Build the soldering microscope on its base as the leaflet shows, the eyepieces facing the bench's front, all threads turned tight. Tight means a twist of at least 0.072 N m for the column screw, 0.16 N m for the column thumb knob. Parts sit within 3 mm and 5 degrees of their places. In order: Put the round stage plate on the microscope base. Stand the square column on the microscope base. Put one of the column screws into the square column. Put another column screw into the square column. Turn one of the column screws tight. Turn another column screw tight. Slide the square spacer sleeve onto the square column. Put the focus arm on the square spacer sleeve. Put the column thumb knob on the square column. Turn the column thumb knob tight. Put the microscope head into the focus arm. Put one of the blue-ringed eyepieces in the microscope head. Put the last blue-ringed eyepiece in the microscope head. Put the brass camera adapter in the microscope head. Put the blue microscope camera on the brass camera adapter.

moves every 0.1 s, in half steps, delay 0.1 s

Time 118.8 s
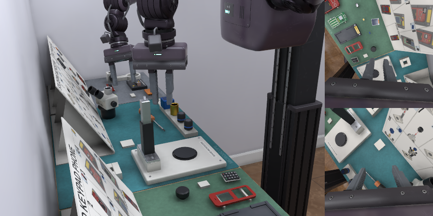C524 R461605548510593463406521527062e498524632 L499578429501600500401500515020e568493406

R481494562510516493500
R491496533507508497500
hold
hold
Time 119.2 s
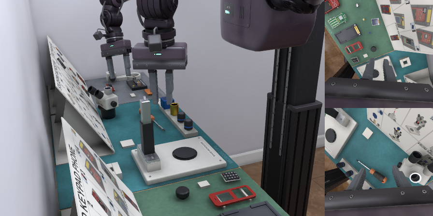C524 R456604562511595469411523540062e501523634 L499578430501600500401500515020e568494406

hold
hold
hold
hold
R504500498
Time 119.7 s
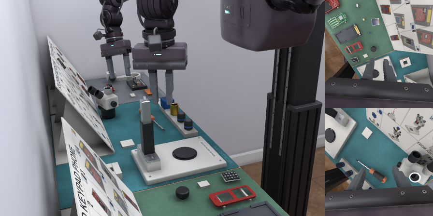C524 R456604562511595470411523540062e500523634 L499578429501600500401500515020e568494406

hold
hold
hold
B499497500
B496490500
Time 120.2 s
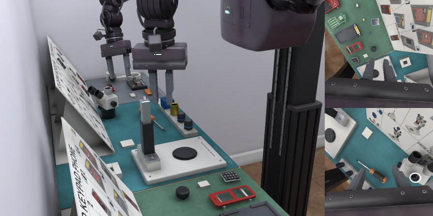C524 R456604561511595470411523540062e500523634 L499578429501600500401500515020e568494406

B491479500
B486468500
B482459500
B479452500
